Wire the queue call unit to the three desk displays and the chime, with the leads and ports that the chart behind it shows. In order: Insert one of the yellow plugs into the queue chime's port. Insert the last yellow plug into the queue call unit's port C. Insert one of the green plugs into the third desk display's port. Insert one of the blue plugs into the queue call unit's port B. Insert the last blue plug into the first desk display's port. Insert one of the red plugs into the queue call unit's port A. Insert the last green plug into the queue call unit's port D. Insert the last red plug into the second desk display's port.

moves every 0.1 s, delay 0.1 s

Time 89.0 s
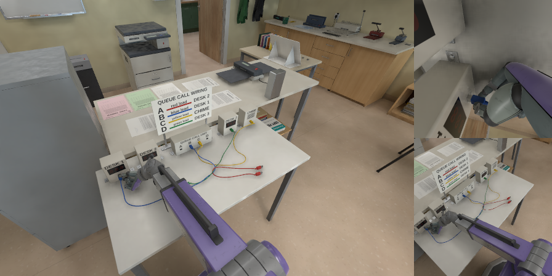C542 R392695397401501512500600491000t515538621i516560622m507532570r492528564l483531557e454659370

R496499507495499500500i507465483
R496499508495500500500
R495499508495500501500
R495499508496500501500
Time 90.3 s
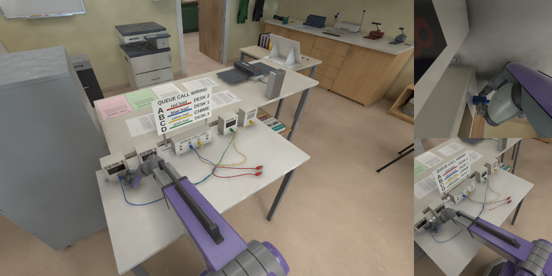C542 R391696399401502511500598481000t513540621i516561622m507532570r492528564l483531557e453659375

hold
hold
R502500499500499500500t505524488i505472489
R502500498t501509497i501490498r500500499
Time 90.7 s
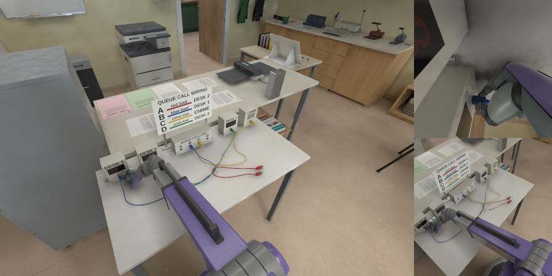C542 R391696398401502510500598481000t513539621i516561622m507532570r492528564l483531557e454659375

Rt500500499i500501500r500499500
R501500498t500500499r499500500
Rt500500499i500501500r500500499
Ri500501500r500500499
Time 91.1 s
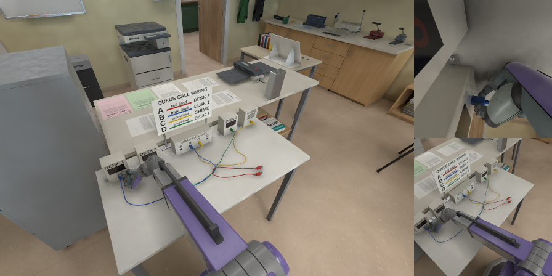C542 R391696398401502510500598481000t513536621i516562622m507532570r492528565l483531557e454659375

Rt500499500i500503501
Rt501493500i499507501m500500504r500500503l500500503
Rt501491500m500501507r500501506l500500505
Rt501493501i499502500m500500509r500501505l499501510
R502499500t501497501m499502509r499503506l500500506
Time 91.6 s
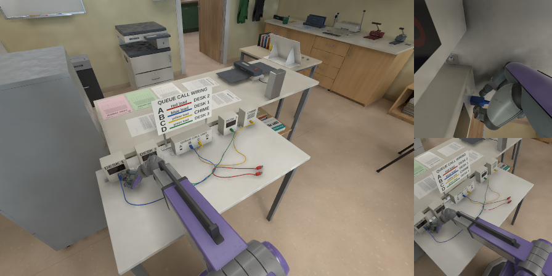C542 R391696398401502510500598481006t514529621i515568623m507533575r492529569l483531560e454659375

R512495498499502497500m499502506r499502506
R525489497499504494500m499503505l500501502
R527482496499507490500m500501503r500501503l500502504
R521478497498509486500m500501503r500501502l500501505
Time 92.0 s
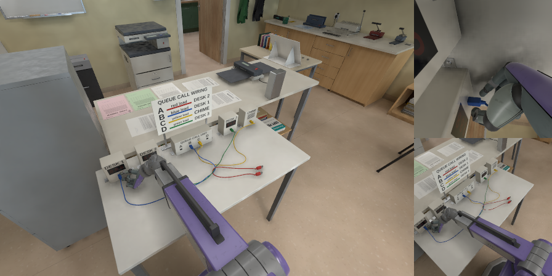C542 R398693397401508514505598480009t515528622i515567623m506535584r491531576l482532566e458653371

R523479498498510484500m500501503l500501502
R532482500497511483500m500501502l500500502
R542485502497511483500
R549489504498510484500
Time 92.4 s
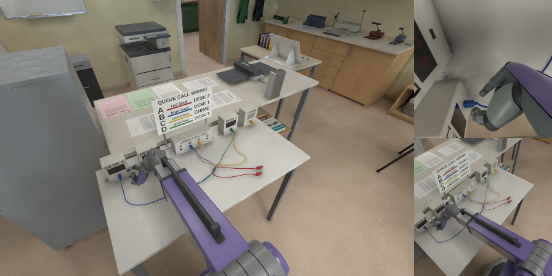C542 R409686397409531527524593474009t515528622i515567623m506536587r491532578l482532569e462638366

R553492505498509485500l500500501
R554493505498509485500
R554495505498509486500
R554496505498509487500
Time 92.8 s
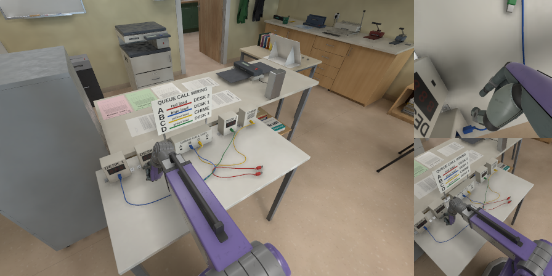C542 R432684399422550537540586467009t515528622i515567623m506536587r491532578l482532570e471631365

R555497506498508487500
R555498506498508487500
R554498505498508487500
R554498505498508487500
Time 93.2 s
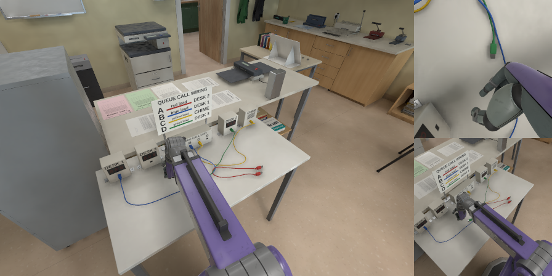C542 R455683402437564543550577460009t515528622i515567623m506536587r491532578l482532570e482628365

R554499506498508488500
R555499506498508488500
R554499506498507488500
R554500506498507488500
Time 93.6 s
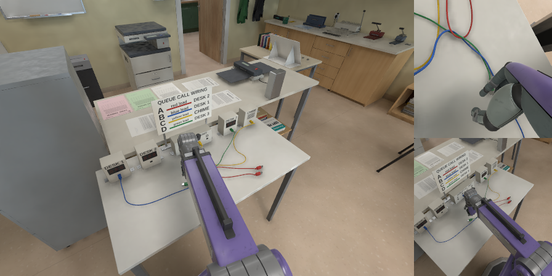C542 R478683404453575547557566452009t515528622i515567623m506536587r491532578l482532570e492626367

R553500506498507487500
R553500506499508487500
R554501506498508487500
R554502506498508487500
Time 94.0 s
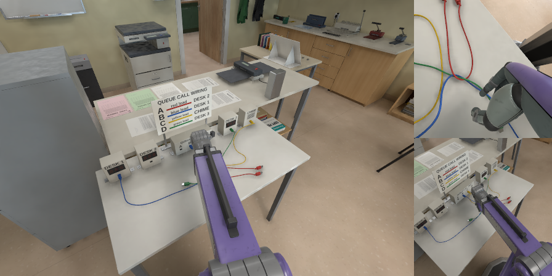C542 R501684406472582550562555444009t515528622i515567623m506536587r491532578l482532570e501626371

R554502506498508487500
R553503506498508486500
R553504506498509485500
R553505507498509485500
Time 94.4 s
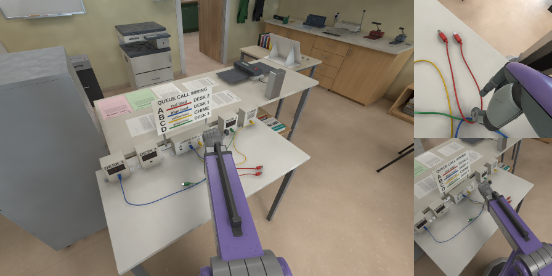C542 R523687408493587549565541436009t515528622i515567623m506536587r491532578l482532570e510631375

R553506507498510484500
R551507506497510483500
R546509506497510483500
R541512506498511482500
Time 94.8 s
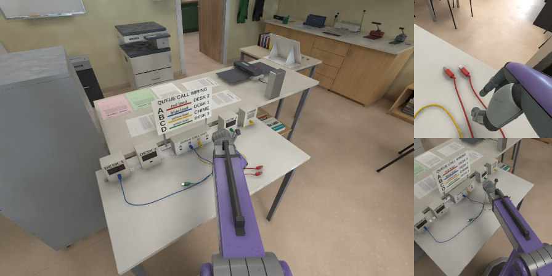C542 R546689411519587545563525426009t515528622i515567623m506536587r491532578l482532570e517638383

R531515505498511482500
R521518503497511483500
R511513502498507488500
R504506501499503494500
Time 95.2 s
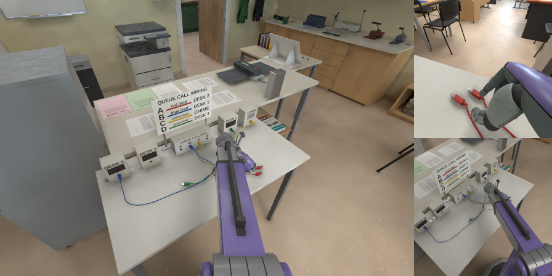C542 R558696413545581538555508417009t515528622i515567623m506536587r491532578l482532570e518650391

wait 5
R500500500
hold
hold
R509502507500504501500
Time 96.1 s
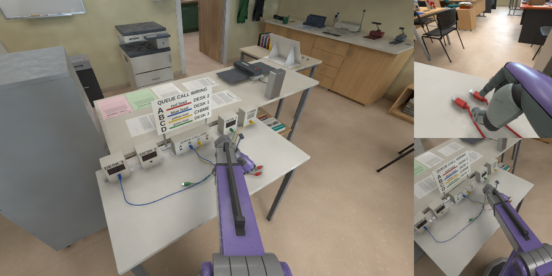C542 R559696413548580537554506416009t515528622i515567623m506536587r491532578l482532570e518651392

R518505514500508501500
R520510515500508501500
R516512511500506500500
R510513506500504500500
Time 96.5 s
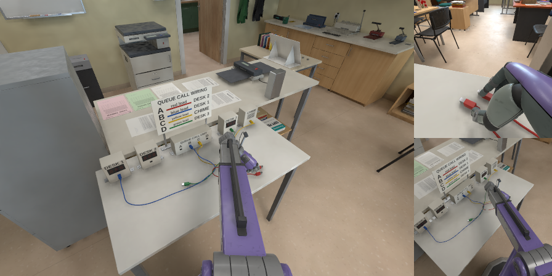C542 R565700418550581532546506412009t515528622i515567623m506536587r491532578l482532570e525654401

R504512503
R501507500
hold
hold
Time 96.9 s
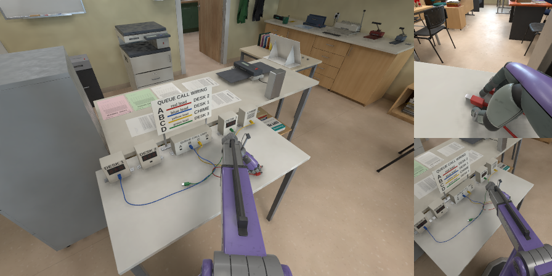C542 R567704419551581531544506410009t515528622i515567623m506536587r491532578l482532570e526657403

hold
R500500500t500502500
R500501500t500505500i500497500
R500502499499500500500t500505500
R500502499t500505500i500497500
